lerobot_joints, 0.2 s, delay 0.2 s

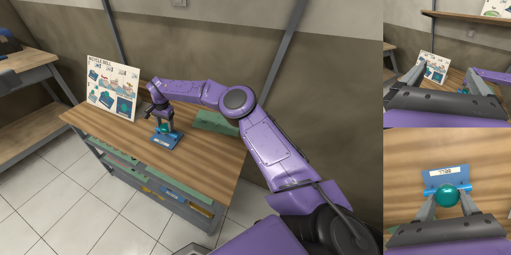R joints 105 12 54 51 97 90 -125, 648 -139 91, 0 0 -100, 78 62 -1, 57. L joints 151 79 62 128 -96 -36 -131, 517 199 482, 87 -49 -7, -49 -87 -3, 94. Torso joints 695. Base. Head -25 46. Camera 123 -34 612, 63 -30 -72, -43 -90 0
{"right_j1.pos": 105.1, "right_j2.pos": 11.8, "right_j3.pos": 53.5, "right_j4.pos": 51.2, "right_j5.pos": 96.7, "right_j6.pos": 90.2, "right_j7.pos": -125.1, "right_grip.pos": 61, "left_j1.pos": 151.3, "left_j2.pos": 79.4, "left_j3.pos": 62.5, "left_j4.pos": 127.8, "left_j5.pos": -95.6, "left_j6.pos": -36.2, "left_j7.pos": -131.2, "left_grip.pos": 100, "t1.pos": 694.5, "forward.pos": 0.0, "left.pos": 0.0, "turn_left.pos": 0.0, "pan.pos": -25.4, "tilt.pos": 45.7}

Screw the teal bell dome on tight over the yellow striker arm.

{"right_j1.pos": 106.2, "right_j2.pos": 10.9, "right_j3.pos": 50.3, "right_j4.pos": 51.1, "right_j5.pos": 100.9, "right_j6.pos": 88.4, "right_j7.pos": -68.2, "right_grip.pos": 57, "left_j1.pos": 151.2, "left_j2.pos": 79.3, "left_j3.pos": 62.5, "left_j4.pos": 127.8, "left_j5.pos": -95.7, "left_j6.pos": -36.2, "left_j7.pos": -131.1, "left_grip.pos": 100, "t1.pos": 694.7, "forward.pos": 0.0, "left.pos": 0.0, "turn_left.pos": 0.0, "pan.pos": -25.4, "tilt.pos": 45.7}
